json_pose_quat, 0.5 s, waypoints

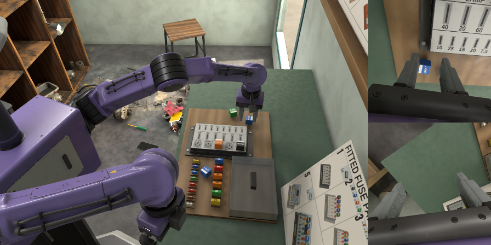R 489 2 293, 0 0 -100, 0 100 0, 94. L 463 621 97, -2 5 -100, -97 -23 1, 40. Base. Camera 701 -223 905, -39 61 -69, 88 47 -7
{"right": {"position": [0.489, 0.002, 0.293], "rotation": [0.000, 0.001, 1.000, 0.001], "gripper": 0.094}, "left": {"position": [0.463, 0.621, 0.097], "rotation": [0.014, -0.783, 0.621, 0.025], "gripper": 0.040}, "base": [0.000, 0.000, 0.000]}

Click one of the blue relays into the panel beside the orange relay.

{"right": {"rotation": [0.000, 0.001, 1.000, 0.000]}, "left": {"position": [0.457, 0.669, 0.070], "rotation": [0.001, -0.771, 0.637, 0.002]}}
